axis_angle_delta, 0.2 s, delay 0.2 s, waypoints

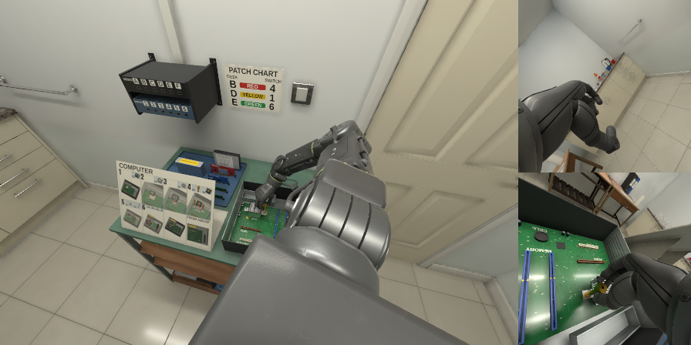R 304 -493 83, -1 0 -100, 45 89 0, 15, tips 12 24 104, 20 52 105, 5 53 105, -8 34 55, -18 33 50. L 530 300 378, 41 8 -91, -90 15 -40, 28, tips 13 -11 91, 13 -67 92, 5 -36 62, -8 -34 55, -18 -33 50. Base. Head -60 46. Camera 92 -71 773, 35 -61 -72, -87 -50 0

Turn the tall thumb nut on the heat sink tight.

right position: 0.1 0.0 -0.1; rotation: -0.01 -0.02 -1.00 22.6; gripper: 0.0; thumb: 0.0 0.1 0.0; index: 0.1 -0.2 0.0; middle: 0.0 -0.4 0.0; ring: 0.0 0.0 0.0; little: -0.1 0.1 -0.1
left position: -0.1 0.0 0.0; gripper: 2.9; thumb: -0.1 0.1 0.0; index: 0.0 0.0 0.0; middle: 0.0 0.0 0.0; ring: 0.0 0.0 -0.1; little: 0.0 0.0 0.0
base: -0.1 0.0 0.0
head: 0.1 0.0
